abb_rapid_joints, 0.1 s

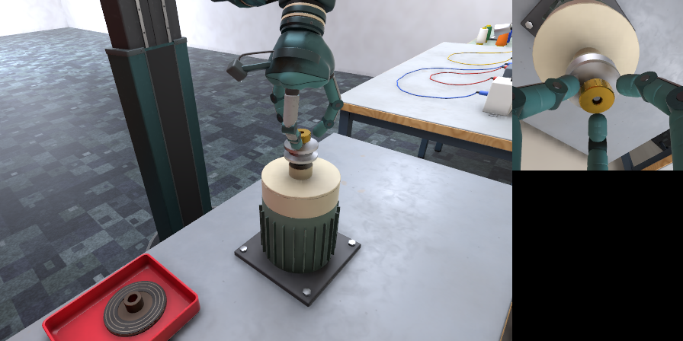R joints 24 40 61 -25 -82 -127, 550 -239 998, -4 16 -99, -20 97 16, 38, tips 0 -27 152, 24 14 152, -24 14 152. Torso joints 830. Base. Camera 774 -670 1224, -51 68 -53, 82 57 -5
MoveAbsJ [23.9,39.6,61.0,-24.9,-82.3,-126.6], vmax, fine, tool0;
g_MoveTo 38.2;
Set_thumb [0.0,-27.3,152.0];
Set_index [24.1,13.9,152.2];
Set_middle [-23.5,13.6,152.2];
Set_torso [829.6];
Set_base [0.0,0.0,0.0];

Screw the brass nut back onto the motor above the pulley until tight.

MoveAbsJ [25.5,36.9,66.0,-11.9,-74.1,-157.3], vmax, fine, tool0;
g_MoveTo 38.0;
Set_thumb [0.0,-26.9,152.0];
Set_index [24.5,13.5,152.2];
Set_middle [-23.5,13.4,152.1];
Set_base [-0.1,0.0,0.0];
